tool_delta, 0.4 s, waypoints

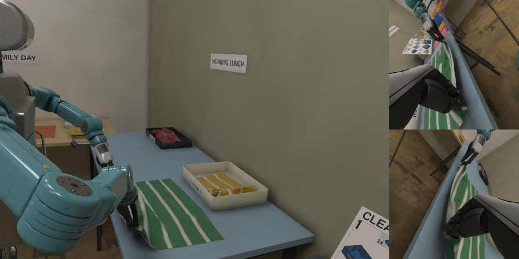R -157 497 789, 23 97 3, -14 0 99, 0, tips 13 44 125, 21 48 125, 4 54 125. L -314 495 1124, 19 97 14, -59 0 80, 0, tips 14 -39 125, 21 -45 124, 3 -49 125. Base. Camera 551, 1 24 97, 100 -5 0

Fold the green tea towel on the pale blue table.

R520495517499502500500t505528487i498482491m501491496 L522504517500503500501t504472488i497515492m501509495 B500500500
